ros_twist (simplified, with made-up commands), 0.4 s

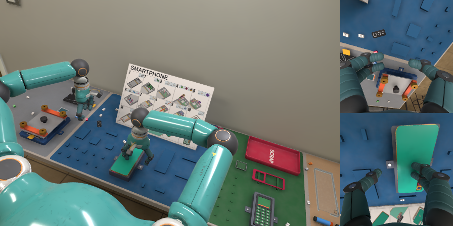R 446 22 51, 0 5 -100, 0 100 5, 65, tips 0 -42 146, 12 40 147, -12 40 147. L 536 322 109, -4 1 -100, -96 -27 4, 47, tips 0 33 130, 12 -32 131, -12 -32 131. Base. Camera -161 -262 881, 73 20 -65, 34 -94 9

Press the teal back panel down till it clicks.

right_twist: {linear: {x: 0.000, y: 0.000, z: 0.082}, angular: {x: 0.00, y: 0.00, z: 0.00}}
right_gripper: {position: 0.067}
right_thumb: {thumb_x: 0.000, thumb_y: 0.000, thumb_z: 0.000}
right_index: {index_x: 0.000, index_y: -0.010, index_z: -0.005}
right_middle: {middle_x: 0.000, middle_y: -0.009, middle_z: -0.003}
left_twist: {linear: {x: 0.000, y: 0.000, z: 0.000}, angular: {x: 0.00, y: 0.00, z: 0.00}}
left_gripper: {position: 0.048}
left_thumb: {thumb_x: 0.000, thumb_y: 0.000, thumb_z: 0.000}
left_index: {index_x: 0.000, index_y: 0.000, index_z: 0.000}
left_middle: {middle_x: 0.000, middle_y: 0.000, middle_z: 0.000}
cmd_vel: {linear: {x: 0.000, y: 0.000}, angular: {z: 0.000}}
